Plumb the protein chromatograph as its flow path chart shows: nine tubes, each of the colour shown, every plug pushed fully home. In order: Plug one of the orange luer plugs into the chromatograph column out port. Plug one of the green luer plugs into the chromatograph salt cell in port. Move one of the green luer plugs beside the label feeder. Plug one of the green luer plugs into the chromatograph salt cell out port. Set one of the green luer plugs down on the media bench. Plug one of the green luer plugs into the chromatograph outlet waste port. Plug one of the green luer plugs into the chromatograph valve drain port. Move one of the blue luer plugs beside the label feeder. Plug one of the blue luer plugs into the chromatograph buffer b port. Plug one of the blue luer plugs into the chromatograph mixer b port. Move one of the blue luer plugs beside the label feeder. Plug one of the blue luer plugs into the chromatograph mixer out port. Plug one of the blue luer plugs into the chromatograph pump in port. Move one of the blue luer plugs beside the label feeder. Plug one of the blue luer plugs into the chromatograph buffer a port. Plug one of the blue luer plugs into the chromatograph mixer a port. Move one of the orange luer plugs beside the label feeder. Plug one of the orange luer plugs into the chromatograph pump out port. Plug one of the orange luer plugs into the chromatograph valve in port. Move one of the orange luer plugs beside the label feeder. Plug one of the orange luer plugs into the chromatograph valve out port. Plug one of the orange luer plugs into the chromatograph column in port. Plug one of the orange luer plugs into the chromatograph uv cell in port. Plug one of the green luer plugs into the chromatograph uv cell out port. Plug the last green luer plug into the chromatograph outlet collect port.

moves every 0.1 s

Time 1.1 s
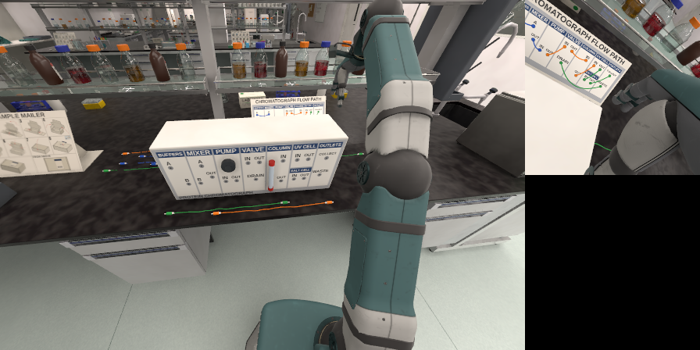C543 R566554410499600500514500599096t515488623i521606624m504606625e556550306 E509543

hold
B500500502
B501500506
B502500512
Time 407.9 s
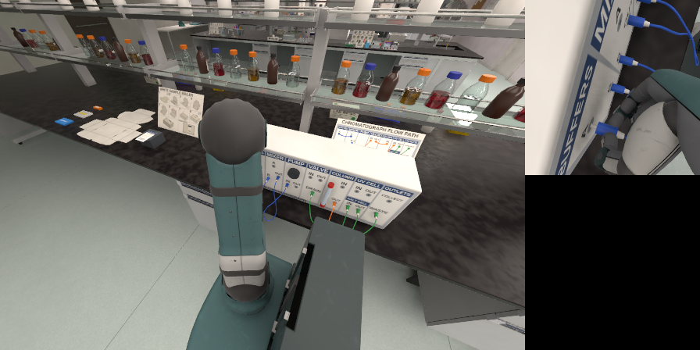C545 R485640410460553574551581470001t517534606i518556608m507545562e491535309 E434546

Rt503515491i503485490
Rt503516490i504484489
Rt504517490i504483489
R501500503
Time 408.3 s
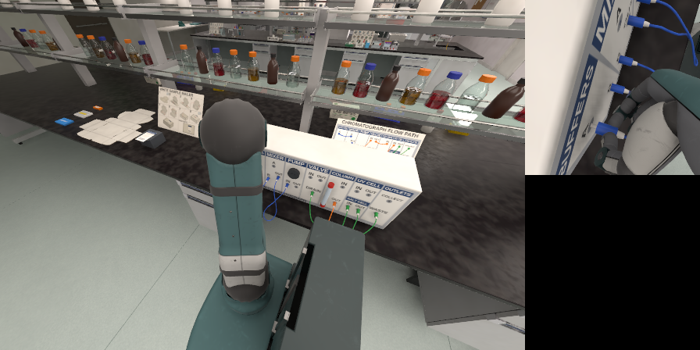C545 R485640410460554574551580469001t517534606i519556608m507545563e491535309 E434546

R501500504
R501500505500500500500
R502500506
R502500507
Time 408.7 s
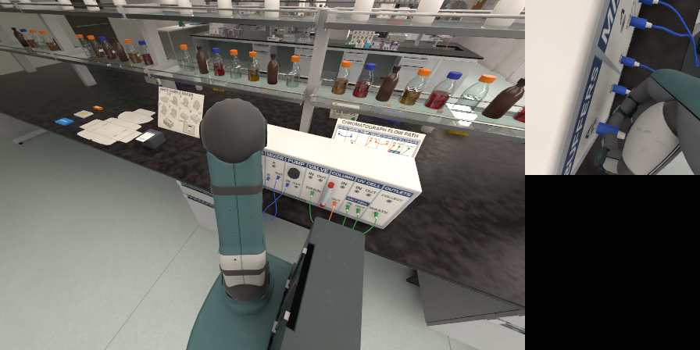C545 R486640412460554574551580469001t517535606i519556608m507545563e491535310 E434546

R502500508
R502500508
R502500509
hold
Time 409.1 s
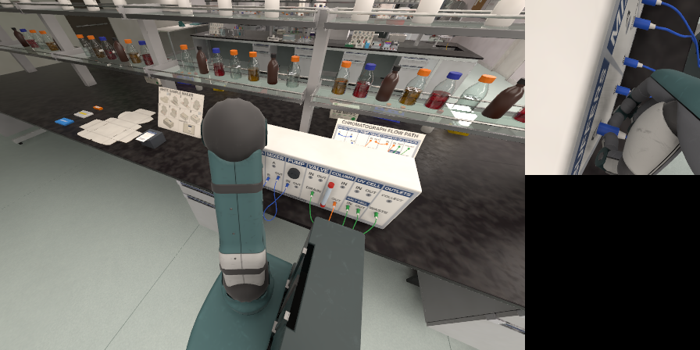C545 R486640413460554574551580469001t516535606i519556608m507545563e491536311 E434546

hold
R500500504500499500500
R499499502t503513493i503486491
Rt501505498i501495498
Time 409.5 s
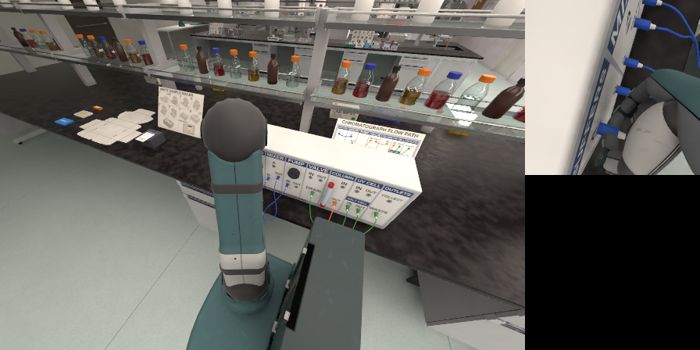C545 R486640412460554574552580469001t516535606i519556608m507545563e491536311 E434546

Rt500499500i500501500
Rt500496501i500503500
Rt500494501i499505499
Rt501492501i499509499m500499505
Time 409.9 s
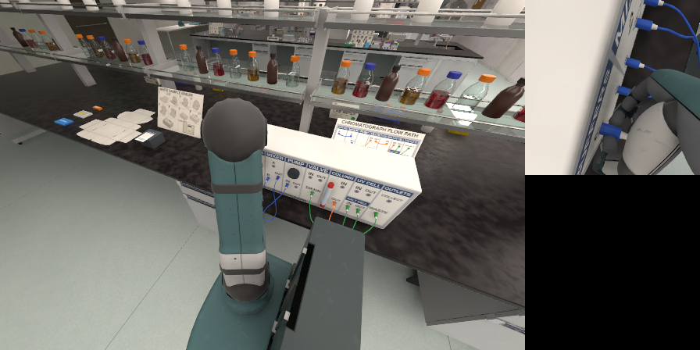C545 R486640413460554574551580469007t516530607i518560608m507545563e491536311 E434546

Rt501497500i499509499m500498507
Ri499505500m500499508
Ri500501500m499500506
Ri500499500m499500505
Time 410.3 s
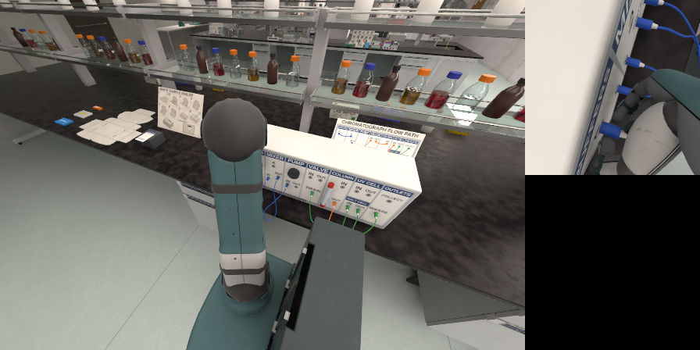C545 R486640413460554574552580469012t517528607i517567608m506544572e491536311 E434546

R500500499
R501499496i500499500m500500502
R501496492
R502492483
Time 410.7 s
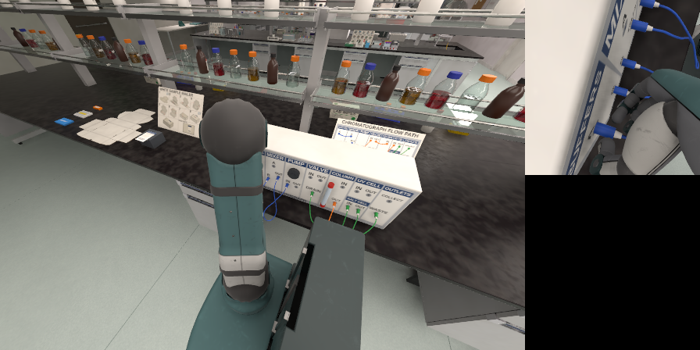C545 R486639410460554574552580469011t517528607i517566608m506543574e491535309 E434546

R502489475500499499500
R497487472502491496500
R489488472504482493500
R484489475505476490500
